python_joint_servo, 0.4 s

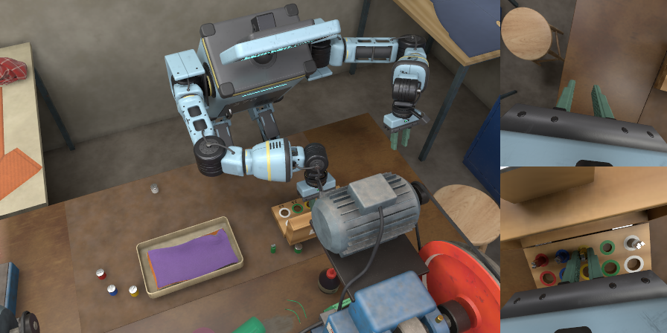R joints 126 9 -87 79 75 -88 70, 610 3 51, 26 0 -97, 0 -100 0, 15. L joints 129 70 -80 116 86 -91 45, 511 361 112, 27 1 -96, 0 -100 0, 32. Torso joints 262. Base. Camera 1249 -464 1239, -58 22 -78, 37 93 -1
right.servo_j([2.195, 0.159, -1.515, 1.372, 1.316, -1.530, 1.216])
right.gripper.move(0.015)
left.servo_j([2.254, 1.230, -1.392, 2.023, 1.496, -1.587, 0.788])
left.gripper.move(0.032)
torso.move(0.262)
base.move(0.000, 0.000, 0.000)

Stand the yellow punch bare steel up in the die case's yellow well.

right.servo_j([2.189, 0.159, -1.518, 1.373, 1.311, -1.526, 1.218])
right.gripper.move(0.000)
